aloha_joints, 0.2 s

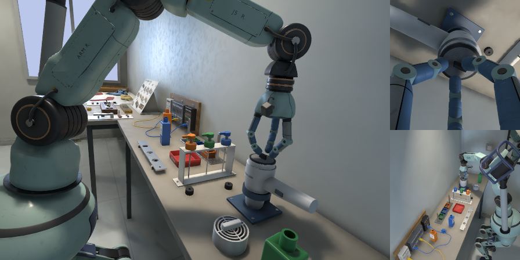R joints 30 19 83 6 69 -123, 447 -257 178, 0 0 -100, -1 100 0, 22, tips 0 -19 147, 17 10 147, -16 10 147. Torso joints 167. Base. Camera 61 -588 351, 44 85 -28, 89 -44 8
[0.532, 0.337, 1.445, 0.100, 1.197, -2.144, 0.16, 0.000, -0.019, 0.147, 0.017, 0.010, 0.147, -0.016, 0.010, 0.147, 0.167, 0.000, 0.000, 0.000]

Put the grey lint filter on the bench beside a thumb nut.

[0.529, 0.343, 1.462, 0.100, 1.172, -2.144, 0.16, 0.000, -0.019, 0.147, 0.017, 0.010, 0.147, -0.017, 0.010, 0.147, 0.167, 0.000, 0.000, 0.000]
